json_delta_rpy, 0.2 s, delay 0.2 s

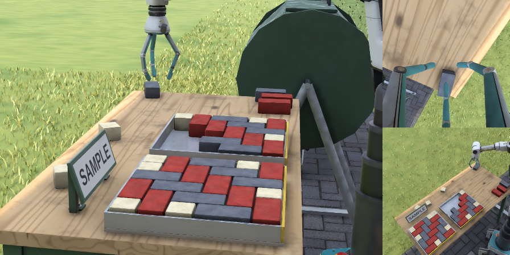R 601 -514 85, 0 1 -100, 92 -39 -1, 65, tips 0 -40 200, 34 19 200, -34 19 200. Base. Camera 905 1600 518, -19 -94 -28, -98 19 2

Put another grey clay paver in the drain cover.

{"arm": {"position": {"x": 1.6, "y": -26.6, "z": -7.0}, "rotation": {"roll": -0.1, "pitch": 0.0, "yaw": -3.4}, "grip": 0.38}}
